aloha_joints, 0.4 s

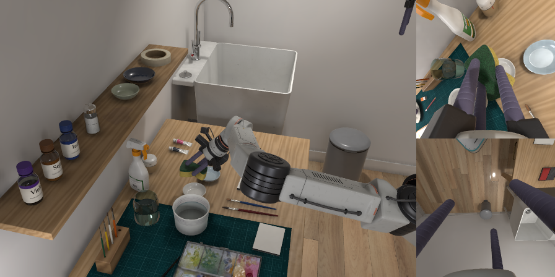R joints 164 30 49 72 78 156 145, 485 -240 608, 0 0 -100, 0 100 0, 116. L joints 119 57 48 96 -96 -80 -96, 723 486 132, 45 45 -77, 34 -88 -32, 36. Torso joints 606. Camera -304 1072 1075, 70 -44 -57, -52 -85 2
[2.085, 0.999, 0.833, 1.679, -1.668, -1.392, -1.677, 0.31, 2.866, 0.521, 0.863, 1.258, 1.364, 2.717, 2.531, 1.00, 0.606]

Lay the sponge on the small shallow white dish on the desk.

[2.051, 0.992, 0.827, 1.673, -1.705, -1.358, -1.660, 0.30, 2.868, 0.519, 0.861, 1.256, 1.364, 2.719, 2.528, 1.00, 0.606]
